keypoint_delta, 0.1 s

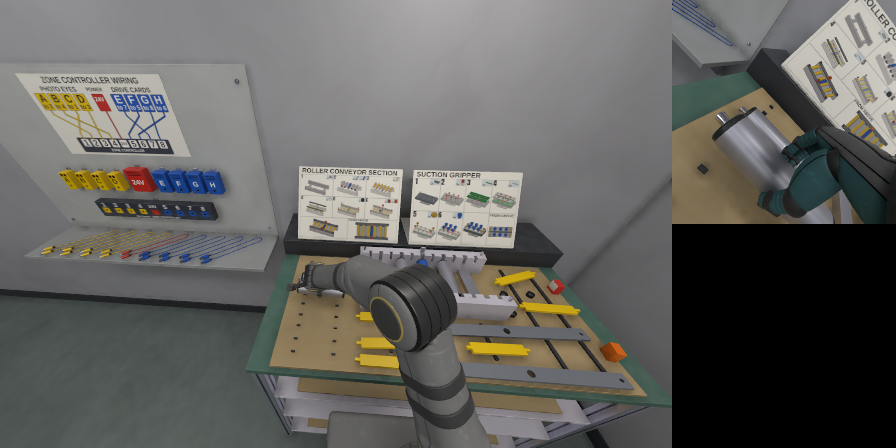R -50 635 480, 0 100 0, 10 0 99, 36, tips 13 14 105, 17 62 106, 3 63 106. Base. Camera 714, 0 60 80, 100 0 0

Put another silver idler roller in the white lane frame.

R523450507495501516505501484t502524494i500483496m500490497 B500500500
